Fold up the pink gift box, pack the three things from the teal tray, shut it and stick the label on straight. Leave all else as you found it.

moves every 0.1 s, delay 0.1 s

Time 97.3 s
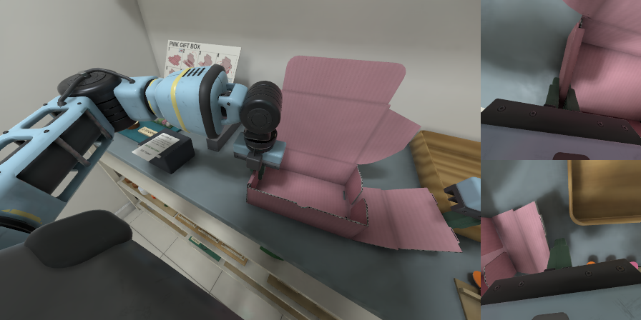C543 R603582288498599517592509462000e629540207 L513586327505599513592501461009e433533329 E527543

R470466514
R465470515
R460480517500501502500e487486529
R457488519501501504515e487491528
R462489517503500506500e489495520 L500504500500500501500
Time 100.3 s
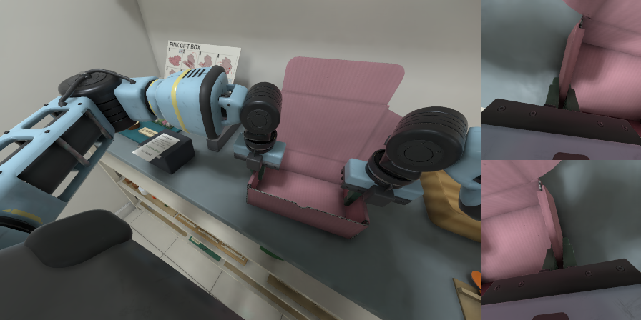C543 R568587303506599513592499461009e614538238 L513587327505599513592501462009e433534329 E527543

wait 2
R500503501500500499508 L500507500500500501508
R500506501 L501509500
R500508501500500500500 L501512500
R500511501 L502513500499500500500
R500513501 L502514500
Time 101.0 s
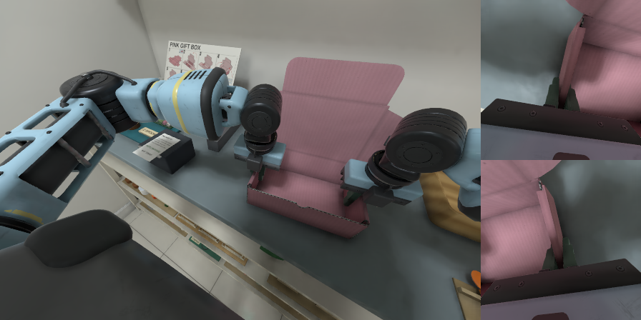C543 R568587304506599514592499462009e615538238 L513587327505599514592501462009e434534329 E527543

R501512501500499501523 L502513500499500500523
R500507501 L503506500
R501492501 L502491500
R500474500500500500497 L500474499
R499461500e498478500 L500461500
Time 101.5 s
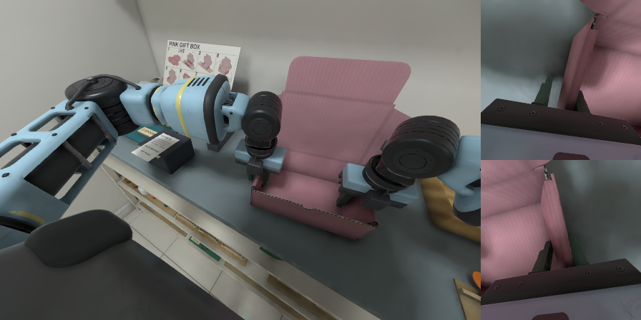C543 R568589303505599514593500462033e614539237 L513590326505599513593501462032e434535329 E527543

R498456501 L501457500
R497461502 L504461498
R490480504 L510480496
R485501506 L515501495
R489510505 L511511496
